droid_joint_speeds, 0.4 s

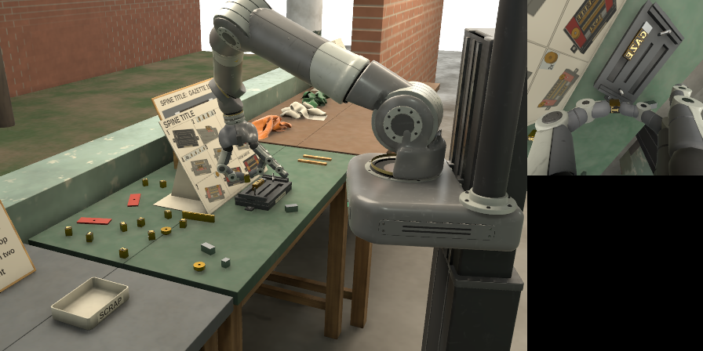R joints 16 61 -47 87 21 65 77, 439 -459 889, -18 -4 -98, -95 -24 19, 12, tips 0 -19 157, 30 103 174, 0 16 159, -30 108 171. Torso joints 816. Base. Camera 214 1041 1462, 11 -93 -35, -99 -12 0

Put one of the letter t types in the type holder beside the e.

[0.35, 0.42, -0.16, -0.66, 0.04, 0.62, 0.76, 1.00, 0.000, 0.000, 0.000, 0.000, 0.000, 0.000, 0.000, 0.000, 0.000, 0.000, 0.000, 0.000, 0.000, 0.000, 0.000, 0.000]
